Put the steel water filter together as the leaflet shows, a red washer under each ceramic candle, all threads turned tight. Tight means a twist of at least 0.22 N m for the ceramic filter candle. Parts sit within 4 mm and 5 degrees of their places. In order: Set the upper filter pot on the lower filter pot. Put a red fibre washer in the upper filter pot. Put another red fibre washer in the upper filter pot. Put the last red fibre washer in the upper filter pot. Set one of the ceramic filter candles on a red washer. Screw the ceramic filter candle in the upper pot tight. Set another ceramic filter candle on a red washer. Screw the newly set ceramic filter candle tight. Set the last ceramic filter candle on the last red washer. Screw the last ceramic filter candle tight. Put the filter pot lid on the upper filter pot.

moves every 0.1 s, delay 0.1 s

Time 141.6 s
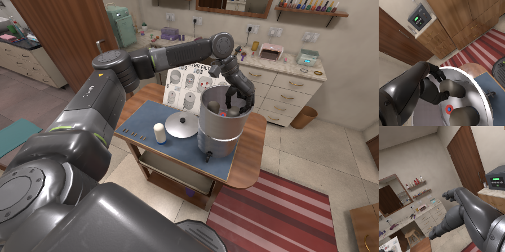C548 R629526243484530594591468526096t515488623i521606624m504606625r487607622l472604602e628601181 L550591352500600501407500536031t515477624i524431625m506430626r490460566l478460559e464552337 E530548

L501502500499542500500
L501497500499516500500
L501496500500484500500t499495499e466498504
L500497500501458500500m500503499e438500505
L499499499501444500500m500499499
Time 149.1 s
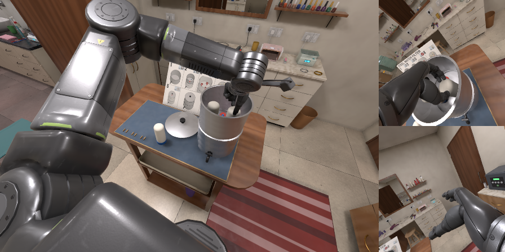C548 R629526243484529594591468526096t515488623i521606624m504606625r487607622l472604602e628601181 L550592352500600500469500405032t516477624i523431626m506429625r490460566l479461560e471526333 E530548

L501507499500551500500m500502501e444519501
L501507499500547500500
L501507499500543500500t499497500m500503501
L501507499499542500500
L501507499499542500500m501503500e478541505
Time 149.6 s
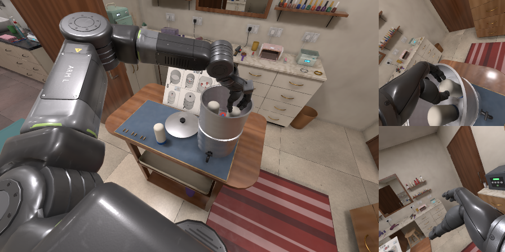C548 R629526243484529594591468526096t515488623i521606624m504606625r487607622l472604602e628601181 L550591352500600501411500454031t515476625i524431626m506429626r490460566l479461560e456532334 E530548

L501507500499543501500e489553507
Re510481492 L501507500499547501500m501503499e500556506
L500507500499554501500t499496499e514544504
L500507500500559500500e528527503
L500507500500562500500m499504500e538513500
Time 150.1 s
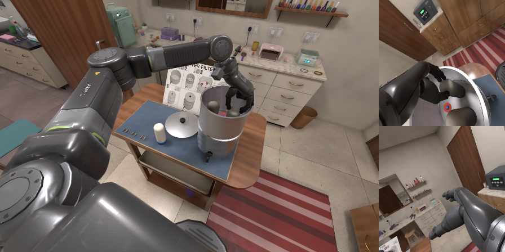C548 R629526243484530594591468526096t515488623i521606624m504606625r487607622l472604602e628601181 L550592352500600500406499535031t515476625i523431626m507429626r490460566l479461560e462551337 E530548

L501504499499554500500m499505500
L501499499499532500500
L501497500500504501500m500505499
L500497500501475501500t499496499m500504498
L500499500501455500500e438502505
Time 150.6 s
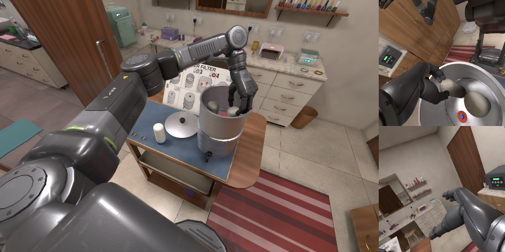C548 R629526243484530594591468526096t515488623i521606624m504606625r487607622l472604602e627601180 L549591351500600500448500585028t515475624i523431626m506432626r490460566l479461560e479552336 E530548

L499500499500445499500t500501500
L500500499500444499500t501503501
L501500499500447500500m500501500e445489495
L502500499500450500500m500501500
L502501499500452500500m500499500
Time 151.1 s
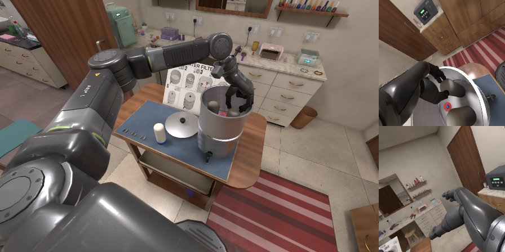C548 R629526243484530594591468526096t515488623i521606624m504606625r487607622l472604602e628601180 L550590352499600500401499517028t515475625i523431626m506433625r490460566l479461560e459549337 E530548

L502501498500454499500
L502500498500454499500m500498501e482484495
L502500498500453500500
L502501499500451500500
L503502499500447500500e511490499
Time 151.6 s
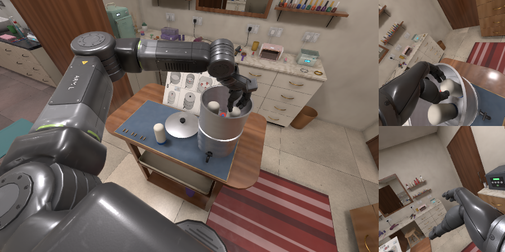C548 R629526243484530594591468526096t515488623i521606624m504606625r487607622l472604602e628602180 L549590352500600500420500441030t515476625i523431626m506431626r490460566l479461560e457540335 E530548

L503501500500445500500
L503500500500443501500
L502501500500444501500e529496497
L501502499499443501500
L501503499500450501500e522492494
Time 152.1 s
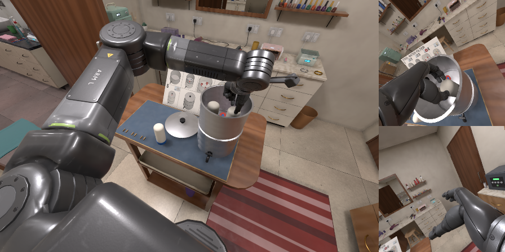C548 R629526243484530594591468526096t515488623i521606624m504606625r487607622l472604602e628601180 L550590352501600500500500400030t515476625i523431626m506431626r490460566l479461560e477535334 E530548

L501508499500469501500e506490496
L501510500500494501500e485490501
L501509499499524501500
L501507499498546501500
L501507499499557501500m500501500
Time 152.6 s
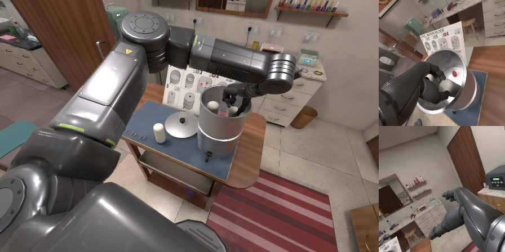C548 R629526243484529594591468526096t515488623i521606624m504606625r487607622l472604602e628601181 L549592352500600501534501406031t516476625i523431626m506430625r490460566l479461560e486531332 E530548

L501507499499559500500t499499499
L501507498499560500500t498499499
L501507499499558501500t497499499
L501506499500554501500e439517499
L501506499499550500500m501502500
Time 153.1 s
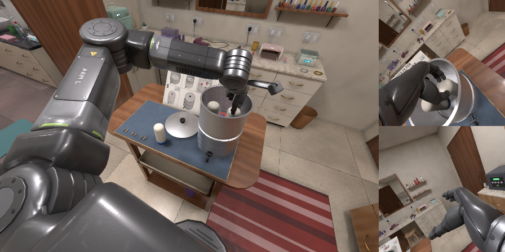C548 R629526243484530594591468526096t515488623i521606624m504606625r487607622l472604602e628601181 L550592352500600500449500414031t517476624i523431626m506430625r490460566l479461560e463535335 E530548

L501506499499546500500
L501506500499544500500t497498500
L500506500500541500500
L500506500499528500500m500503501
L501506500499513500500
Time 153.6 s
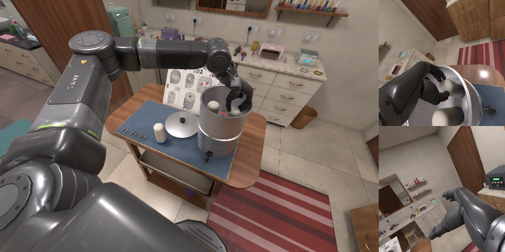C548 R629526243484529594591468526096t515488623i521606624m504606625r487607622l472604602e628601181 L550592352500600501401500483031t515476624i524431626m507429625r490460566l479461560e455541336 E530548

Lt498498500
L500506499t498497500m500503500
L500506499
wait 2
L500495499t499502500i500495500m500497500
L500486499500498501500t499509500i500489500m500490500
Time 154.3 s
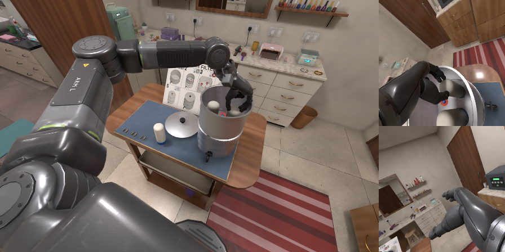C548 R629526243484530594591468526096t515488623i521606624m504606625r487607622l472604602e628601181 L550592352500600500400500494031t515476625i524431626m506430626r490460566l479461560e455543336 E530548

L502486499500483500500t500512500i500489500m500488500
L502494499500467500500t501509500m500492500
L502499498500457500500
L502500498500455500500e487499498
L502501498500454500500e496512502
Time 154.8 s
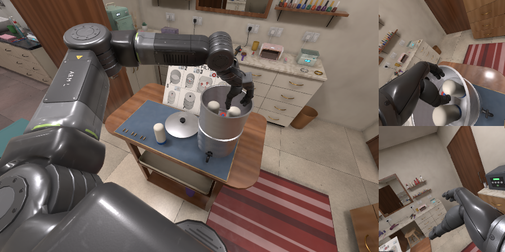C548 R629526243484530594591468526096t515488623i521606624m504606625r487607622l472604602e628601180 L549587352500600500409500458053t514487625i524419626m506419626r490460566l479461560e455536334 E530548

L502502499500449500500
L502502500500444500500
L503508500500457501500
L503519499500478501500
L501525500
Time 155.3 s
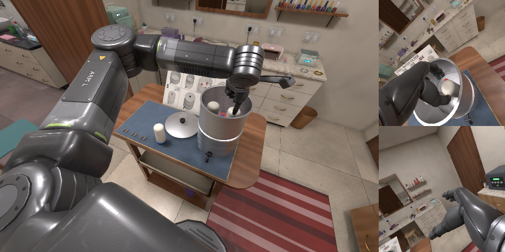C548 R629526243484530594591468526096t515488623i521606624m504606625r487607622l472604602e628602180 L550588351501600500469501405053t515487625i524419626m506419626r490460566l479461560e469537336 E530548

L500523500
L500514500
hold
hold
hold
